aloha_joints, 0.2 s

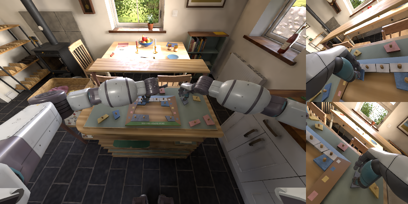R joints 73 58 -78 109 40 -55 52, 698 -235 84, 6 0 -100, 98 19 6, 26, tips 21 35 153, 34 81 154, 8 82 154. L joints 77 31 -84 107 29 -100 104, 678 54 90, 5 2 -100, -85 -52 -5, 0, tips 21 -48 153, 33 -69 155, 9 -68 155. Torso joints 546. Base. Head 0 49. Camera 136 0 663, 66 0 -75, 0 -100 0
[1.344, 0.540, -1.464, 1.874, 0.502, -1.743, 1.809, 0.00, 0.021, -0.048, 0.153, 0.033, -0.069, 0.155, 0.009, -0.068, 0.155, 1.267, 1.006, -1.359, 1.908, 0.696, -0.955, 0.908, 0.22, 0.021, 0.035, 0.153, 0.034, 0.081, 0.154, 0.008, 0.082, 0.154, 0.546, 0.000, 0.000, 0.000, 0.002, 0.850]

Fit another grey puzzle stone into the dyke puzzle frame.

[1.316, 0.446, -1.440, 1.793, 0.499, -1.898, 1.949, 0.00, 0.021, -0.055, 0.151, 0.033, -0.067, 0.154, 0.009, -0.065, 0.153, 1.246, 0.995, -1.337, 1.875, 0.632, -1.027, 1.027, 0.22, 0.021, 0.035, 0.153, 0.034, 0.081, 0.154, 0.008, 0.082, 0.154, 0.546, 0.000, 0.000, 0.000, 0.001, 0.848]
